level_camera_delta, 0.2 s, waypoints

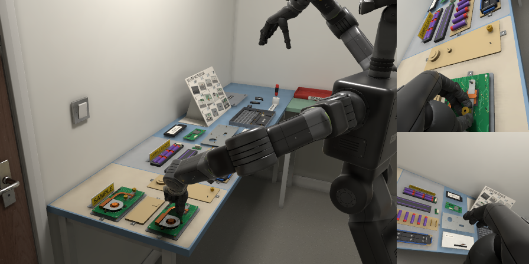R 285 173 1333, 0 100 0, -70 0 71, 96, tips 15 -12 123, 21 106 124, 4 106 125, -13 107 122, -28 104 102. L -43 691 1011, 1 100 0, 12 0 -99, 4, tips 16 -38 124, 24 -59 125, 6 -56 125, -10 -43 56, -22 -42 51. Base. Camera 725, 1 37 93, 100 -3 0

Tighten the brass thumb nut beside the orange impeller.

R500500500500500500500 L500499500500549500496t498484494i499507497m501505497r500501501l501501501 B501500500
